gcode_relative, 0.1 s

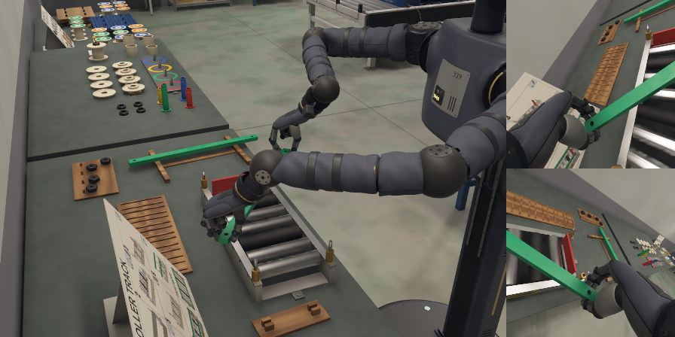R 481 -196 148, 0 0 -100, 83 -56 0, 19, tips 15 30 125, 24 64 125, 7 64 126, -10 42 56, -22 41 51. L 718 157 147, 0 0 -100, -83 56 0, 19, tips 15 -30 125, 24 -64 126, 7 -64 125, -10 -43 56, -22 -42 51. Base. Camera 853 1078 830, -18 -85 -49, -98 22 -2

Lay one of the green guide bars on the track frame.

T1 G91 G1 X2.5 Y-5.3 Z0.1 A0.0 B0.1 C3.0 S4.3
T2 G91 G1 X-14.5 Y4.9 Z0.1 A0.0 B0.0 C2.5 S4.1
